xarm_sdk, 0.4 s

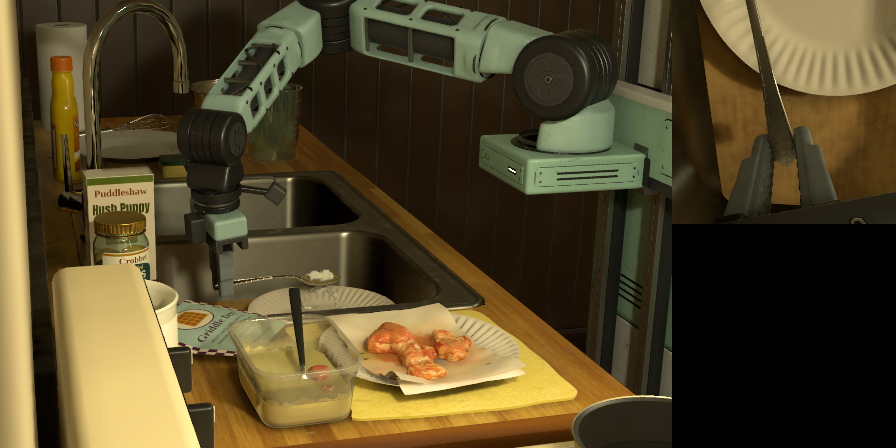R 701 -191 105, -7 -10 -99, -16 98 -9, 18. Camera 959 1309 639, -26 -92 -28, -96 27 2
arm.set_servo_cartesian([700.6, -190.7, 105.1, -174.9, -5.0, -171.1])
arm.set_gripper_position(136)

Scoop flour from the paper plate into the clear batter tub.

arm.set_servo_cartesian([691.2, -178.0, 173.6, -178.5, -7.2, -176.1])
arm.set_gripper_position(1)
